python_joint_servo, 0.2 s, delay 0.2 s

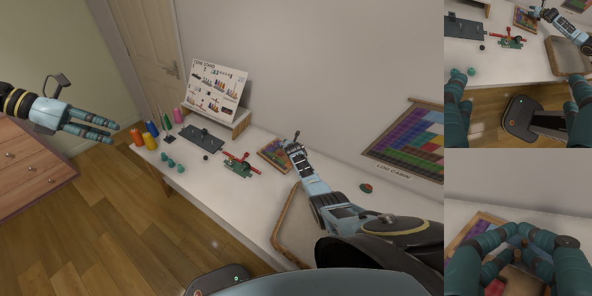R joints 21 28 5 54 -12 -33 135, 592 -600 68, 60 -56 -57, -68 -73 0, 0, tips 19 -7 131, 19 6 130, -19 11 131, -19 -13 131. L joints 74 51 -49 84 -63 90 -108, 523 175 435, 2 -74 -68, -82 -40 41, 112, tips 19 66 131, 19 -66 131, -19 -66 131, -19 66 131. Torso joints 778. Base. Camera 131 -25 698, 65 -21 -73, -31 -95 0
right.servo_j([0.369, 0.483, 0.086, 0.942, -0.212, -0.577, 2.357])
right.gripper.move(0.000)
right.move_thumb(0.019, -0.007, 0.131)
right.move_index(0.019, 0.006, 0.130)
right.move_middle(-0.019, 0.011, 0.131)
right.move_ring(-0.019, -0.013, 0.131)
left.servo_j([1.298, 0.890, -0.856, 1.474, -1.108, 1.566, -1.892])
left.gripper.move(0.112)
left.move_thumb(0.019, 0.066, 0.131)
left.move_index(0.019, -0.066, 0.131)
left.move_middle(-0.019, -0.066, 0.131)
left.move_ring(-0.019, 0.066, 0.131)
torso.move(0.778)
base.move(0.000, 0.000, 0.000)

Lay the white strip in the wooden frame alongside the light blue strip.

right.servo_j([0.384, 0.475, 0.087, 0.907, -0.233, -0.557, 2.370])
right.move_thumb(0.019, -0.005, 0.130)
right.move_index(0.019, 0.003, 0.129)
right.move_middle(-0.019, 0.006, 0.129)
right.move_ring(-0.019, -0.007, 0.129)
left.servo_j([1.298, 0.890, -0.856, 1.473, -1.107, 1.567, -1.892])
